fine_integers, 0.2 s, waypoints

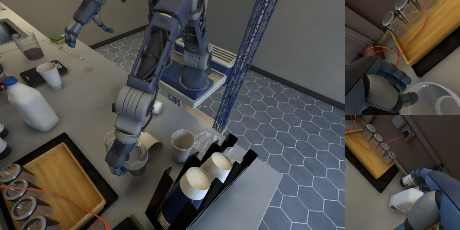R 604 -21 367, 0 0 -100, 100 0 0, 81, tips 13 -31 89, 18 110 90, 3 111 91, -11 111 88. L 765 278 145, -14 -3 -99, -98 -13 14, 14, tips 12 -26 104, 18 -53 105, 3 -52 105, -11 -53 102. Camera 846 536 637, -50 -42 -75, -67 74 3
60426,-2058,36711,-22208,-22203,25,8060,1325,-3114,8874,1774,11050,8987,315,11074,9096,-1072,11118,8794,76475,27819,14463,22720,-19939,-1331,1426,1240,-2564,10419,1753,-5278,10518,290,-5221,10501,-1069,-5271,10186

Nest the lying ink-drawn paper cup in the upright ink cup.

60415,-1670,36317,-21769,-22737,92,8060,1225,-2514,9474,1774,9650,9987,315,9874,9996,-1072,9818,9695,76331,27951,15745,22719,-19939,-1331,2901,1240,-1364,10419,1753,-6478,10518,290,-6521,10501,-1069,-6471,10186
